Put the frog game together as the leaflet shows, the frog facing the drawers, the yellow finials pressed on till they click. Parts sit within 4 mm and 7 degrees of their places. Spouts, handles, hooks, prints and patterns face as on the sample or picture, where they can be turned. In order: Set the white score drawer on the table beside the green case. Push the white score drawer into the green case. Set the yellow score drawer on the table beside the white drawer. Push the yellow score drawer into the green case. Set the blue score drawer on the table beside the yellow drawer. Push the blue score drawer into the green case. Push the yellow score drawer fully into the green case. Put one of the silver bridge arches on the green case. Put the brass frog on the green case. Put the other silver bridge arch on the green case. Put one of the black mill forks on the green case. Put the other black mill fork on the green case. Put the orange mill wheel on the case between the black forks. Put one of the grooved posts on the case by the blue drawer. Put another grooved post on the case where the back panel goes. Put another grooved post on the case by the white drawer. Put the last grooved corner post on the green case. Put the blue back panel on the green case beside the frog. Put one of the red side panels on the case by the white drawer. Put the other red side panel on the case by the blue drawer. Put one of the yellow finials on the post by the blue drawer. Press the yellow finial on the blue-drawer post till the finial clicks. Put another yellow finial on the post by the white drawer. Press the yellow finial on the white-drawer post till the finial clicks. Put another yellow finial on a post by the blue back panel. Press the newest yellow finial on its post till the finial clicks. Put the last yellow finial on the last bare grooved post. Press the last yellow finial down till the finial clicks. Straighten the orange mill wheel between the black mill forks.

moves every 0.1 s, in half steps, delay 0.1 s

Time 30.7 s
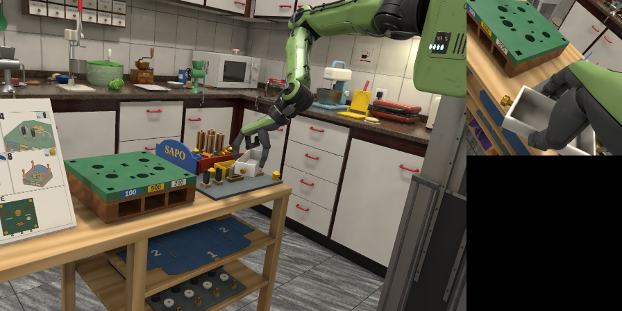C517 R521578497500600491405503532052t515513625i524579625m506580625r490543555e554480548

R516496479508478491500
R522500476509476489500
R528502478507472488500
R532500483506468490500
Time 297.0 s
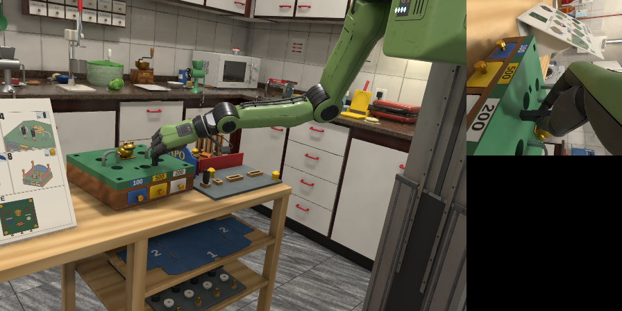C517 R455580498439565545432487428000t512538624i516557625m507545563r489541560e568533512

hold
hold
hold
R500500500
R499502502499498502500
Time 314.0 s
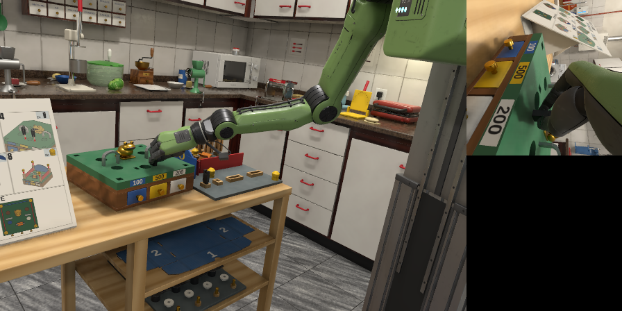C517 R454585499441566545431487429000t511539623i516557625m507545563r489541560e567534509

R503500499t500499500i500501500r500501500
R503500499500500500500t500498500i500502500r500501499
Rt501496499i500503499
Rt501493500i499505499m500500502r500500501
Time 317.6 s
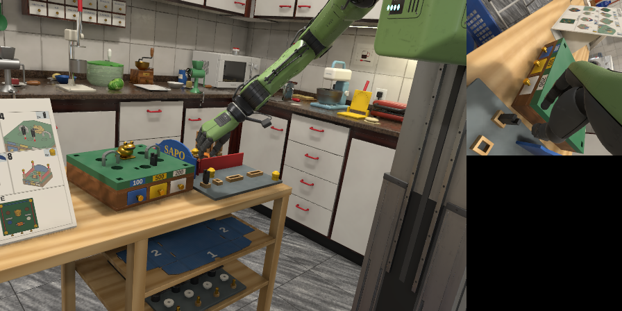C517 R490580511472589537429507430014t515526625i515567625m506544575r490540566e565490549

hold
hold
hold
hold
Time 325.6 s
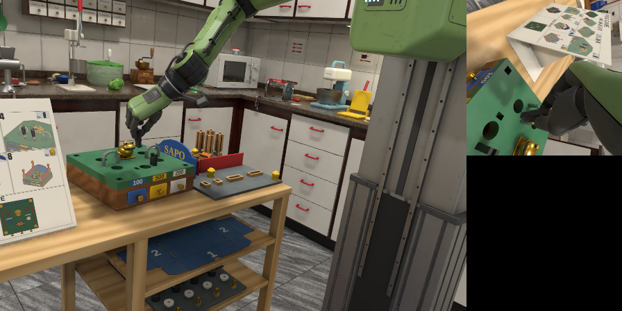C517 R444564486469583546428511431000t515537624i516556626m506544566r490536564e504469526

hold
hold
hold
R498494499e500494500
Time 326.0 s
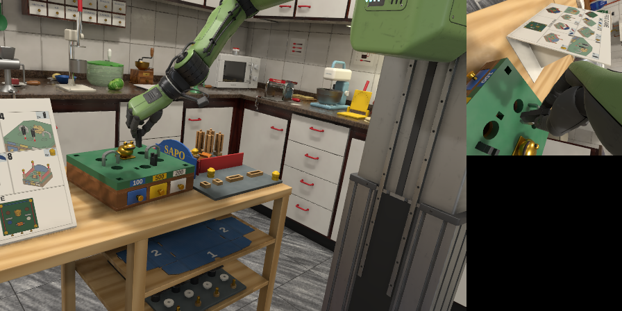C517 R444564486468583546428511431000t515537624i516556626m506544566r490536564e504469526

R500480500e500480500
R503466500e500466500
R503462500e500462500
R500470500e502470501
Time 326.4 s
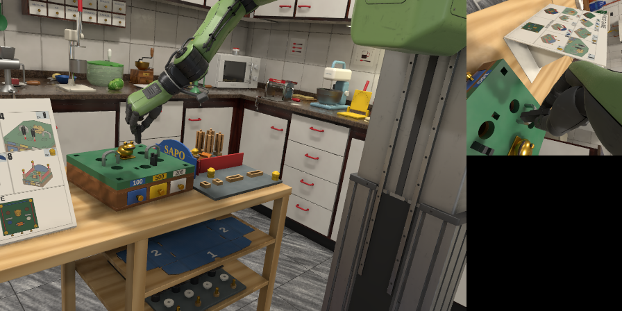C517 R444560486468583546428511431000t515537624i516556626m506544566r490536564e504465526

R500484500e502486501
R500496500e500498500
hold
hold
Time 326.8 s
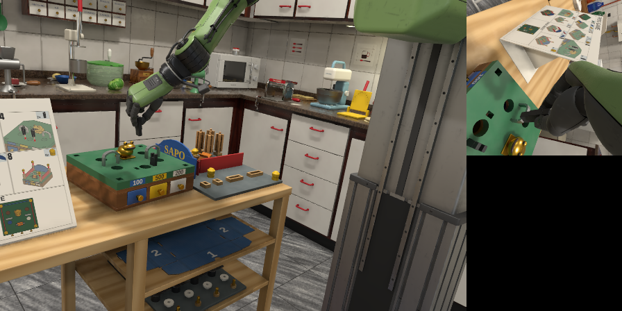C517 R444556486468583546428511431000t515537624i516556626m506544566r490536564e504461526

hold
R503502497500500503500
R504508495501500506500
R500510503499500502500
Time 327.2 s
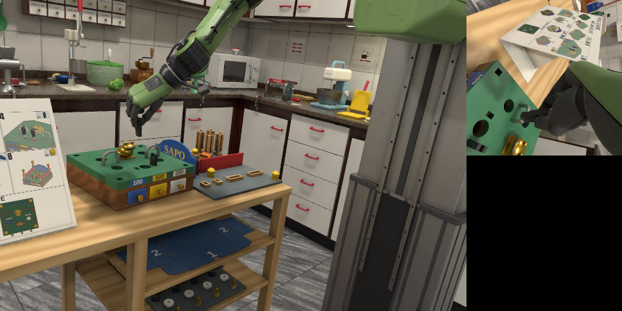C517 R444556485467583546428510431000t515537624i516556626m506544566r490536564e505463527

R495512509494498498500
R494524511488496496500
R497538507485494496500
R501550511484494500500
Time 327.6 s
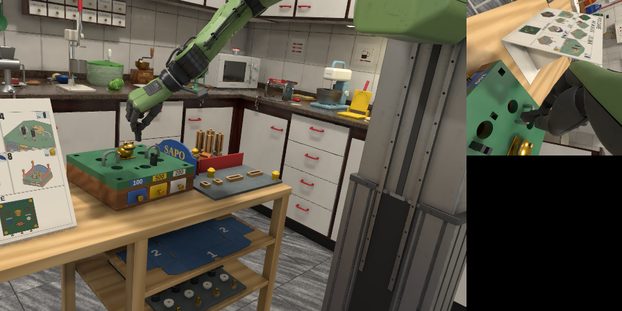C517 R444561487468586540430507429000t515537624i516556626m506544566r490536564e509467528

R506558512486496504500
R505556507489498507500
R503550500495498506500
R500542497498498506500
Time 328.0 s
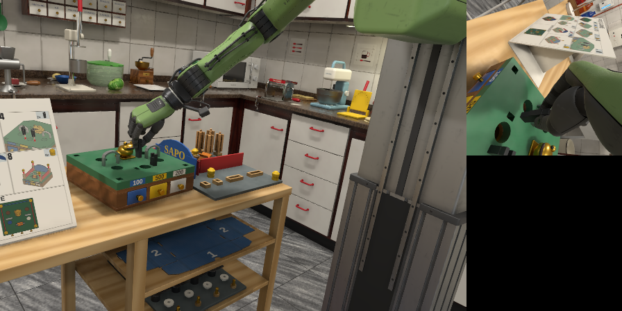C517 R444573489464588532432498427000t515537624i516556626m506544566r490536564e522483528

R500532497
R501518498499500502500
hold
hold
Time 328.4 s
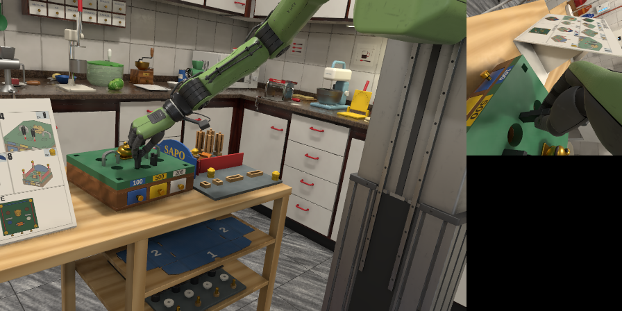C517 R445579488462587530432496427000t515537624i516556626m506544566r490536564e528493524

hold
R500500500
R499502502500502500500
R499504502
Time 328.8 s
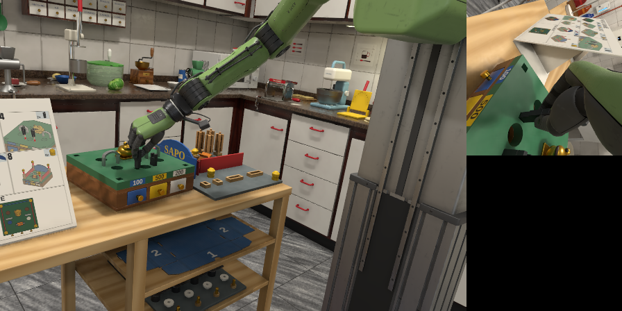C517 R444579488462587530432496427000t515537624i516556626m506544566r490536564e528493524

R500506500
R501506498
R501506498502500501500
hold
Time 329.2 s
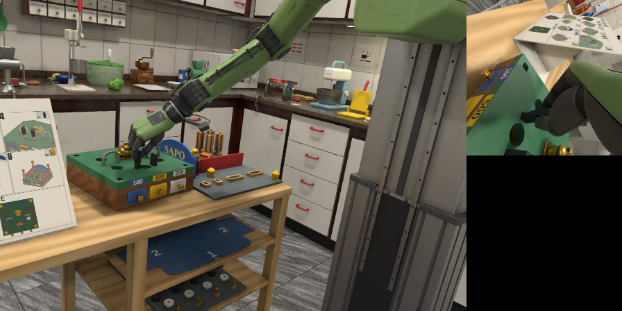C517 R444580488462587531432496427000t514538624i516556626m506544566r490536564e528495524

hold
hold
R502500504494502498500
R501496506491504498500
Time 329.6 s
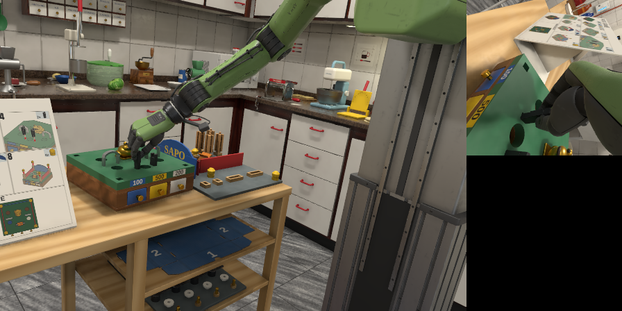C517 R444580488462587531432496427000t513538624i516557626m506544566r490536564e529496523

R499496504
R498496499
hold
R501498498500500500500
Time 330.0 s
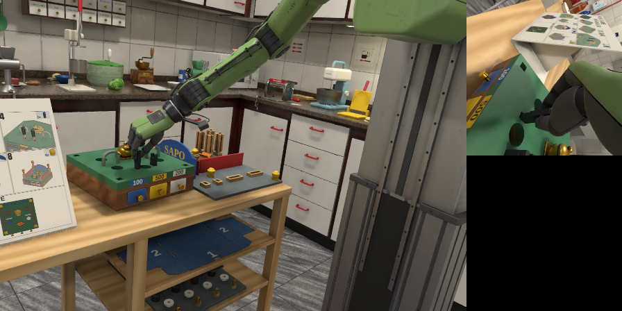C517 R444579489463588528430494428000t514538624i516557626m506544566r490536564e528494524

R500498500
hold
hold
R501500498497502500500
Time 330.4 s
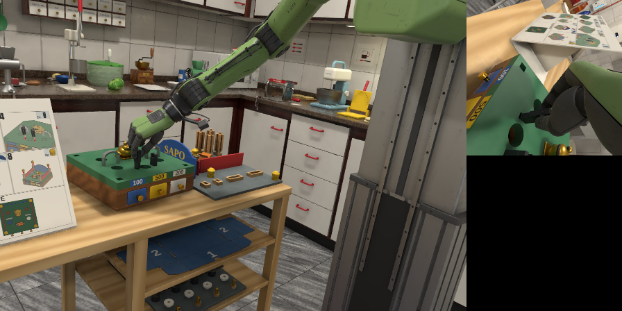C517 R444579489463589528430494428000t514538624i516557626m506544566r490536564e528494524

R501502498
R501504498
R500504500
R500506500
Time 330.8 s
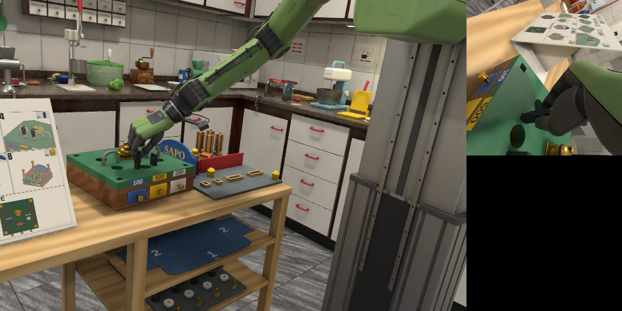C517 R444580488463589528430493429000t514538624i516557626m506544566r490536564e528494524

R500506500
hold
hold
hold
R502506501498504499500
